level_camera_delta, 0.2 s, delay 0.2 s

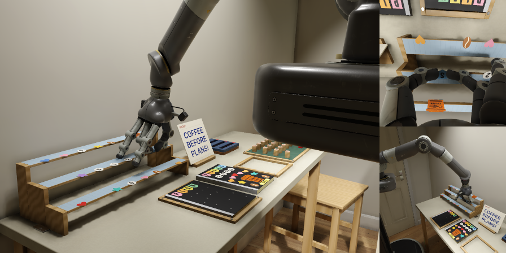R -108 302 1051, -12 99 7, -55 0 -83, 15, tips 0 -21 157, 30 114 165, 0 18 159, -30 115 164. Base. Camera 399, 0 21 98, 100 -2 0

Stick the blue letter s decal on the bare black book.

R501499499500500500485t500503499i500489507m500495497r500490506
